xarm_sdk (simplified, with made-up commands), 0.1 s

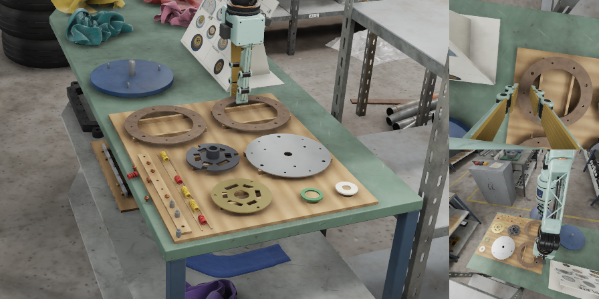R 718 668 44, 0 0 -100, 63 -77 0, 33. Base. Camera 1235 -1117 919, -26 83 -50, 95 32 4
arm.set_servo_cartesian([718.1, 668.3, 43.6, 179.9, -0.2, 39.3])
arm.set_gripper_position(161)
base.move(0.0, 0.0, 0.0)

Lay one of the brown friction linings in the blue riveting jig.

arm.set_servo_cartesian([716.7, 668.7, 58.6, 179.9, -0.2, 39.4])
arm.set_gripper_position(114)
